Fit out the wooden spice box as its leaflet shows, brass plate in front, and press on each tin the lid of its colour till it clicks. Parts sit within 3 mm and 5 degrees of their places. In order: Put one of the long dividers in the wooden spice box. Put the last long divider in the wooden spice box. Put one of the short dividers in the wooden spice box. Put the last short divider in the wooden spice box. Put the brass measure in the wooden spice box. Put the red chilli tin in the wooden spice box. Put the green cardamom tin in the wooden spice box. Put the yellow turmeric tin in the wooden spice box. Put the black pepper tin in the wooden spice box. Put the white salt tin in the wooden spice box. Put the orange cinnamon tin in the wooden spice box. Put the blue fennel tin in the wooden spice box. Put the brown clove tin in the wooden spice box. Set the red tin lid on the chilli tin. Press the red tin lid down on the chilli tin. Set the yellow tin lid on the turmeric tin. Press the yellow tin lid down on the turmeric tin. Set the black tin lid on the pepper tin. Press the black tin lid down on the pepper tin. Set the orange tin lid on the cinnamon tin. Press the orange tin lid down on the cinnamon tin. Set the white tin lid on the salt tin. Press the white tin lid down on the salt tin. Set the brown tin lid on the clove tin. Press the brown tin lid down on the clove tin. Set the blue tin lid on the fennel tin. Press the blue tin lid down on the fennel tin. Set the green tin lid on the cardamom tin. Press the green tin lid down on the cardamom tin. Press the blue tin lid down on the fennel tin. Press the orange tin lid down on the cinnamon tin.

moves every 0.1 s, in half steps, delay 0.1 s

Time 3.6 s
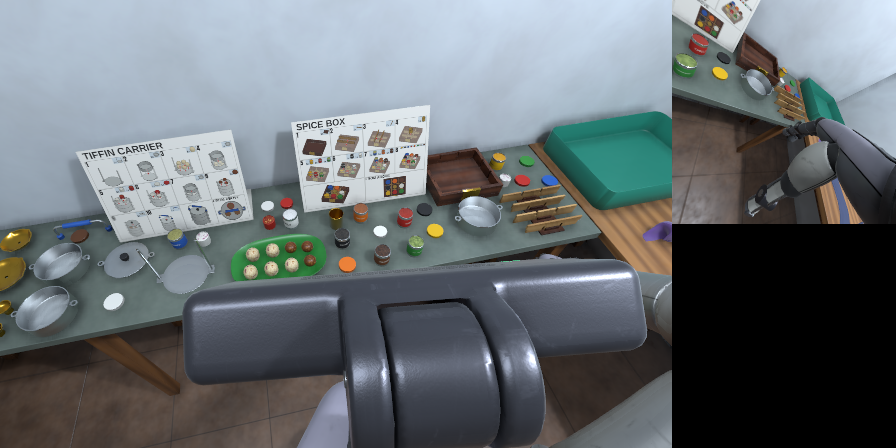C552 R600673345500600500547500588081t513489603i520589604m505590605r492534555e583576272

R497528499e503528501
R497544499e503544501
R497550499e500550500
R497542499e497544499
Re497528499
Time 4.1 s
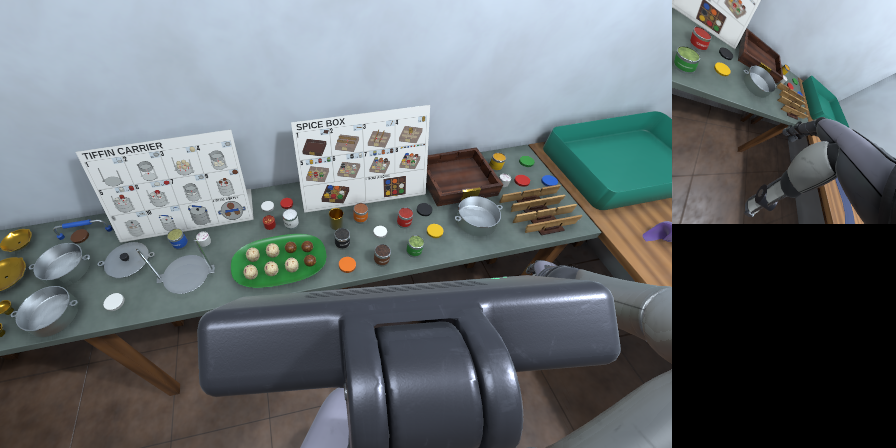C552 R600680345500600500547500588081t513489603i520589604m505590605r492534555e583581272

hold
hold
R498500501
hold
hold
hold
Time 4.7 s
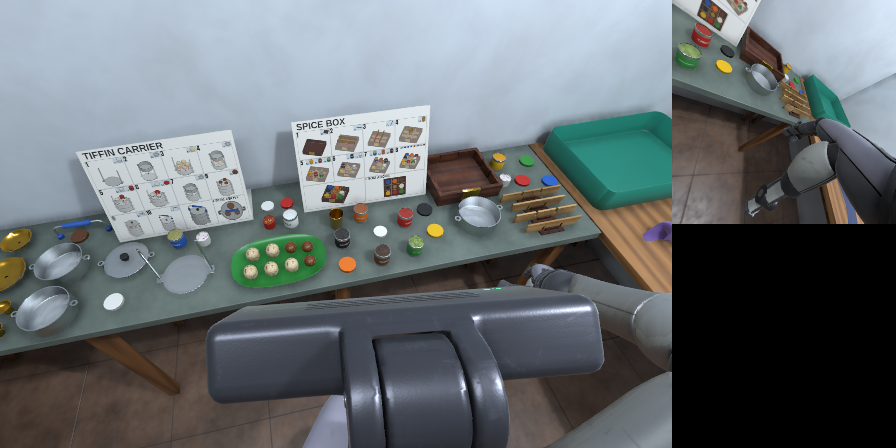C552 R600682345500600500547500588081t513489603i520589604m505590605r492534555e583585272

B502498502
B507494510
B515487521
B523480532
B531473542
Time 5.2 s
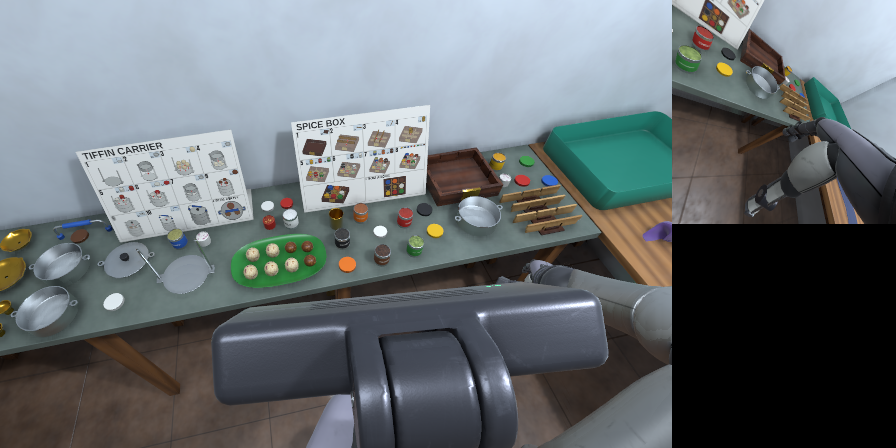C552 R600681349500600501544499590081t513489603i520589604m505590605r492534555e586585276

B538467552
B544463560
B549460567
B553457571
B555455574
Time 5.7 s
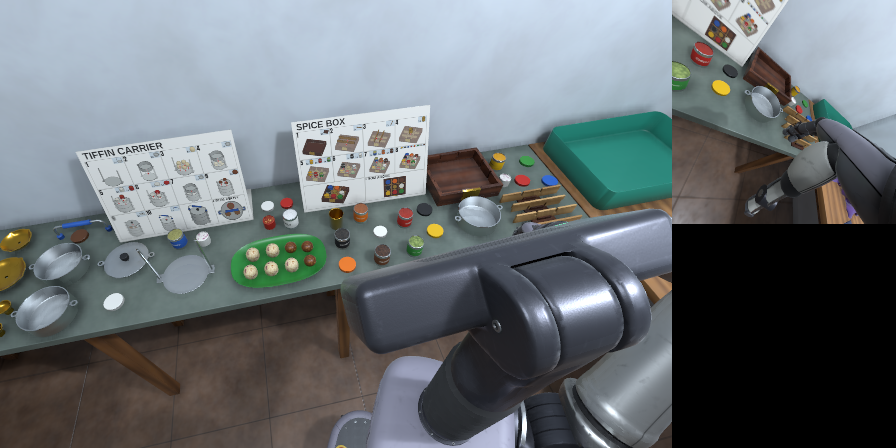C552 R604682376500600500527500596081t513489603i520589604m505590605r492534555e603585302

B556455576
B555456575
B553457572
B550459568
B546462562
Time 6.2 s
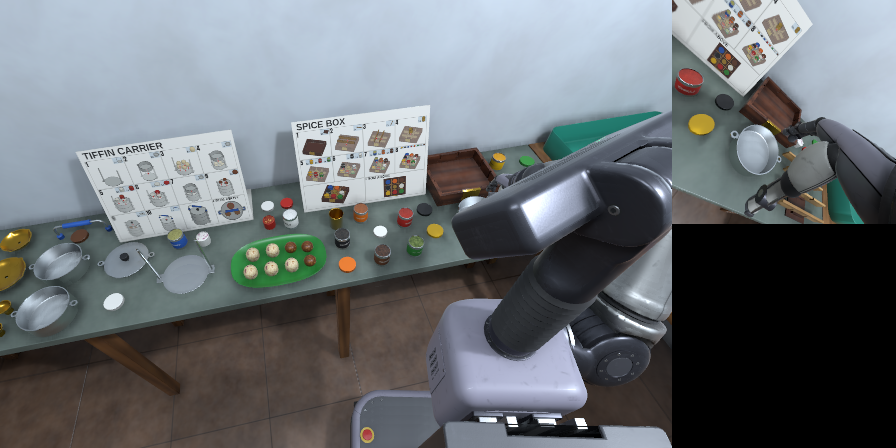C552 R601682415500600500501500600081t513489603i520589604m505590605r492534555e619585343

B540467554
B533472545
R497496495 B525478535
B517485525
B509492513
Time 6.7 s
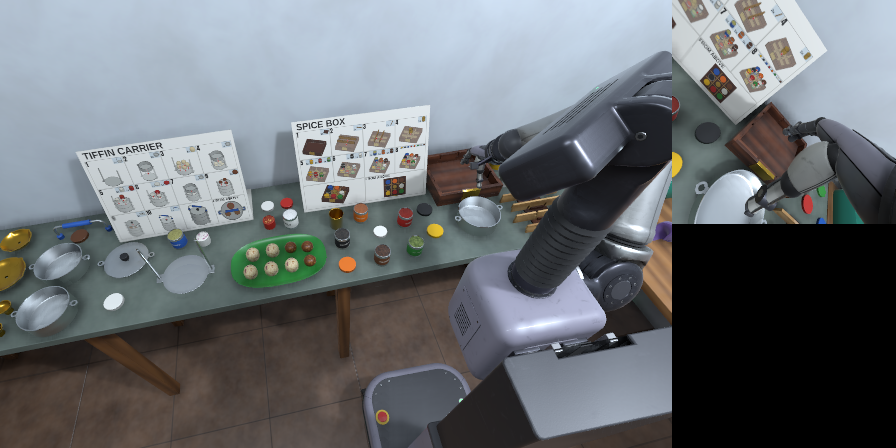C552 R592682442500600500482500598081t513489603i520589604m505590605r492534555e623585373

hold
hold
hold
hold
hold
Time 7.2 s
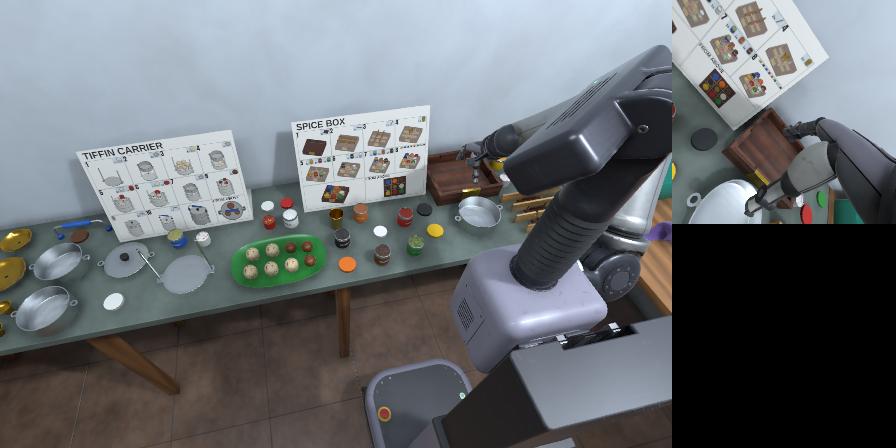C552 R590682444500600500480500598081t513489603i520589604m505590605r492534555e623585377

hold
hold
R502500496t500501500i500499500m500499500
R525506495t500509501i500488501m500491500
R554516490t500512501i500485501m500488500
R586524485t500514501i500487500m500488500
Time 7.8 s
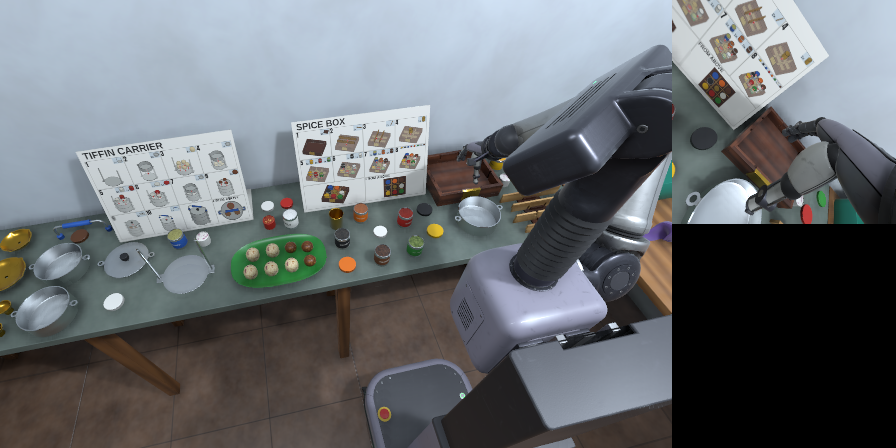C552 R591682444500600500480500598081t513492604i520585605m505587605r492534555e625585377

R607532480t500513500i500489500m500488500
R620534476t500512500i500488500m500488500
R626536475t500513500i500488500m500488500
R626536475t500512500i500488500m500488500
R628538475t500510500i500495500m500489500
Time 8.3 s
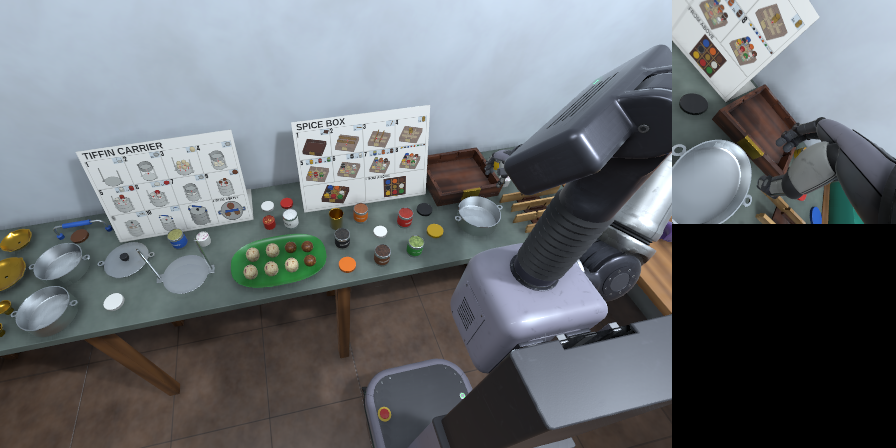C552 R613689440500600500480500598039t513513605i520563605m505567605r492534555e643591373

R628538475t500503500i500496500m500495500
R628538475t500503500m500496500
R627536476499498498500t501509498i499494499m500495499r500500499
R622536477t500502500i500499500m500499500r500500501
R613532478r500500501
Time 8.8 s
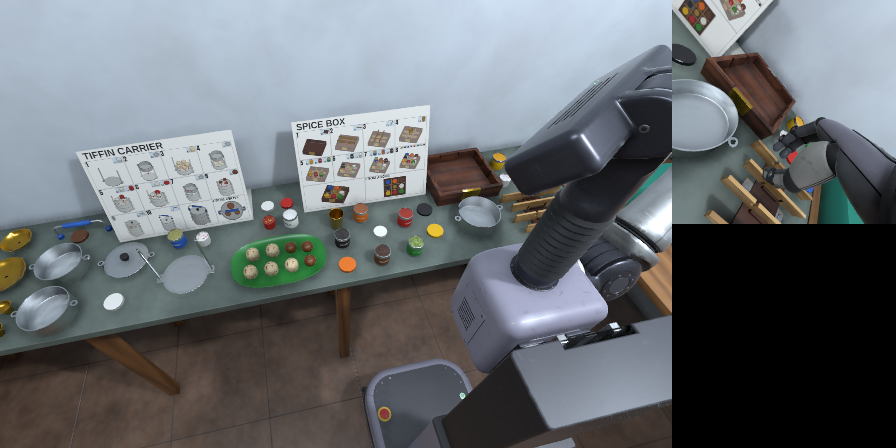C552 R640697436500600500480500598019t513523604i520555605m505555605r491534555e657597365

R602530479
R584524484i500501500
R564518488e515518497
R539510493e506510501
Re501504502
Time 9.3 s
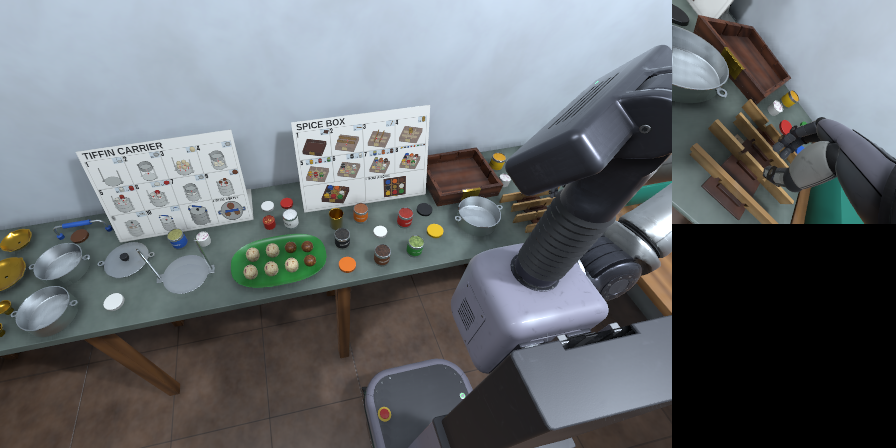C552 R659702432500600500479500598020t513523605i520555605m505556605r491534556e663602362

hold
R499500498
hold
hold
R493524515
R490550528
